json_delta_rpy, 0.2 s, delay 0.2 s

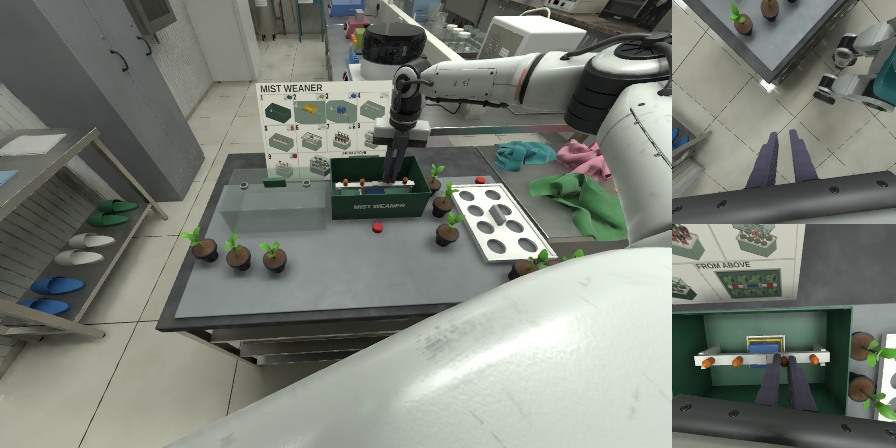R 557 -374 98, 1 0 -100, -50 -86 0, 12. L 309 361 291, 1 0 -100, -84 -54 -1, 20. Base. Head -23 52. Camera 137 -28 530, 58 -24 -78, -39 -92 0

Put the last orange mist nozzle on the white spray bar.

{"right": {"position": {"x": 0.1, "y": 0.0, "z": -2.1}, "grip": 0.00}}
